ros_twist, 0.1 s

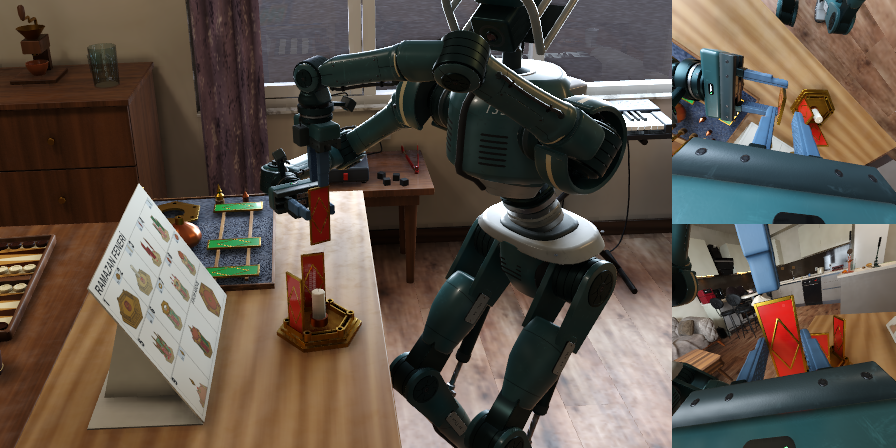R 412 -139 182, 8 100 0, 100 -8 1, 45. L 412 -128 258, 0 1 -100, 9 100 1, 24. Base. Camera 1233 1194 880, -49 -76 -42, -83 56 -3

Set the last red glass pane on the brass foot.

right_twist: {linear: {x: 0.000, y: 0.000, z: 0.000}, angular: {x: 0.00, y: 0.00, z: 0.00}}
right_gripper: {position: 0.035}
left_twist: {linear: {x: -0.004, y: 0.001, z: -0.012}, angular: {x: 0.00, y: 0.00, z: 0.00}}
left_gripper: {position: 0.024}
cmd_vel: {linear: {x: 0.000, y: 0.000}, angular: {z: 0.00}}
